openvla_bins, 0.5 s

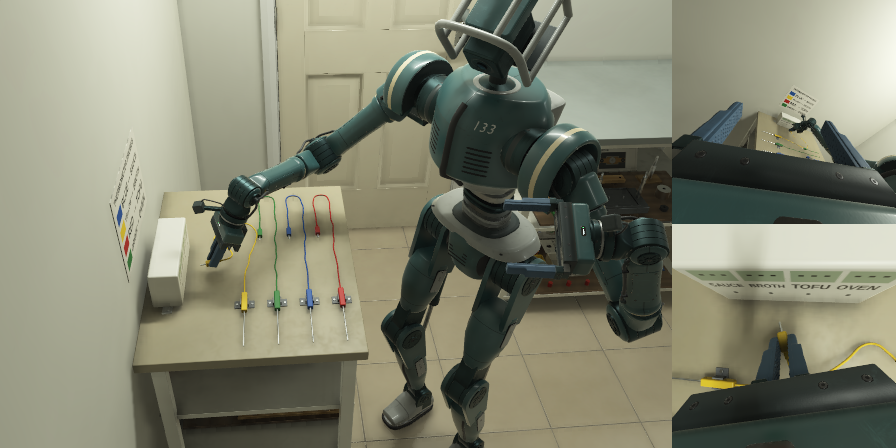R -303 88 1616, -43 79 44, -35 -60 72, 12. L 290 20 1072, -99 -4 12, 10 -85 52, 110. Base. Camera 1144, 3 -78 -63

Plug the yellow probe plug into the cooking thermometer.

115 139 119 127 171 162 1 128 128 128 128 128 128 255 128 128 128
